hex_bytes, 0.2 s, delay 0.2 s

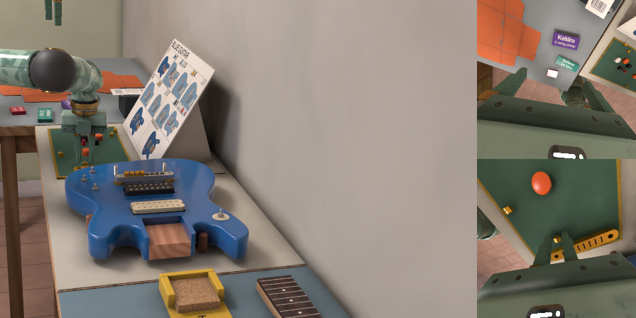R -356 603 1608, 0 100 0, 99 1 14, 21. L -565 335 2123, 0 100 0, 47 0 -88, 110. Base. Camera 627, 2 34 94, 100 -7 0

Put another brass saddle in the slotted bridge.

80380B800800800800CEE800800800800800800000800800800
